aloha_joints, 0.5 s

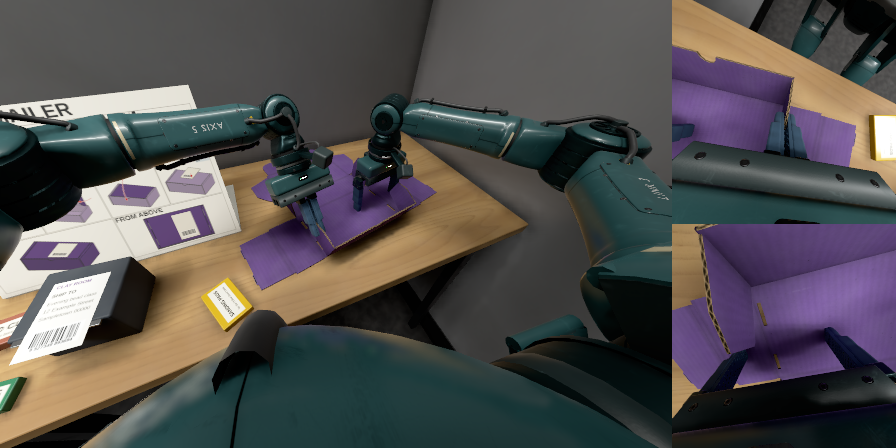R joints 84 47 -86 92 86 -89 26, 504 -246 15, 1 0 -100, -32 95 0, 108. L joints 95 4 -99 72 -52 86 -97, 398 -69 62, -46 -17 -87, -34 94 -1, 3. Torso joints 321. Base. Head -16 48. Camera 103 -21 398, 65 -19 -74, -28 -96 0
[1.666, 0.073, -1.729, 1.252, -0.914, 1.500, -1.685, 0.03, 1.473, 0.823, -1.510, 1.599, 1.500, -1.553, 0.451, 0.98, 0.321, 0.000, 0.000, 0.000, -0.286, 0.831]

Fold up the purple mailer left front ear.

[1.554, 0.026, -1.721, 1.017, -0.863, 1.604, -1.836, 0.16, 1.460, 0.818, -1.527, 1.599, 1.484, -1.547, 0.437, 0.99, 0.320, 0.000, 0.000, 0.000, -0.285, 0.830]
